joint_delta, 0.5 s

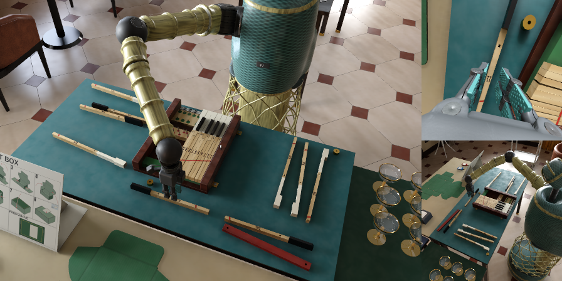R joints 111 30 51 83 -67 -67 -44, 866 -193 864, 0 -1 -100, -100 8 0, 26. Torso joints 588. Base. Camera 1642 158 2050, -66 -18 -73, -28 96 2

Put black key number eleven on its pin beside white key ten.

R480485490492496525506500 B500500500
